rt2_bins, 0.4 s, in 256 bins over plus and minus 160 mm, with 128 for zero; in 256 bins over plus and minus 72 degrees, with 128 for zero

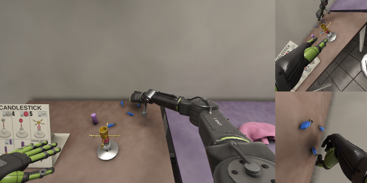R 665 -472 35, 39 -52 -76, 80 60 0, 16, tips 17 25 107, 17 68 108, 6 44 74, -10 40 66, -21 39 60. L 391 104 207, 1 -1 -100, -58 82 -1, 47, tips 69 -88 87, 34 -144 96, 6 -155 100, -23 -148 93, -49 -123 83. Base. Camera 95 -53 624, 66 -48 -58, -59 -81 0

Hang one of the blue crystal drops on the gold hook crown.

0 131 122 109 128 128 128 213 128 128 128 128 128 128 128 128 128 128 128 128 128 128 128 128 128 128 128 128 128 130 128 128 128 128 128 128 128 128 128 128 128 128 128 128 128 128 128 128
